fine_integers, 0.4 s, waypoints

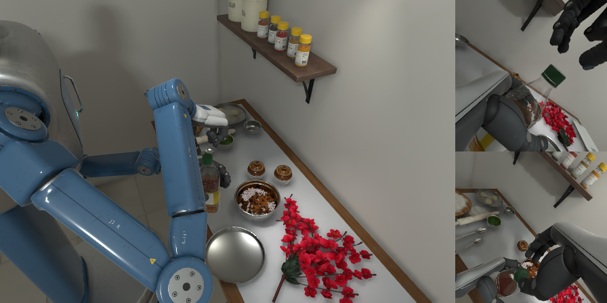R 535 -164 322, 0 0 -100, 94 34 0, 47, tips 21 32 177, 33 101 178, 9 100 178, -14 57 94, -30 56 85. L 548 -215 154, 33 -91 -26, -94 -34 1, 85, tips 21 -11 177, 30 -117 178, 6 -117 178, -17 -118 173, -39 -122 155. Camera 297 -862 958, 31 67 -67, 91 -41 0
53506,-16385,32187,18003,25741,-1,4683,2144,3233,17691,3341,10063,17819,888,10030,17817,-1396,5719,9401,-3041,5562,8468,54801,-21468,15356,16888,-11743,12857,8491,2112,-1066,17689,2965,-11665,17800,594,-11710,17796,-1747,-11772,17251,-3901,-12227,15506

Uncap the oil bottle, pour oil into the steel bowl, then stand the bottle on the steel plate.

53432,-16492,31590,18000,25737,13,4707,2118,3200,17694,3343,10092,17768,908,9951,17746,-1403,5731,9454,-2971,5496,8460,54818,-21423,15329,16896,-11721,12840,7129,2113,-1694,17690,2962,-10844,17801,597,-10887,17800,-1745,-10947,17252,-3895,-12137,15529
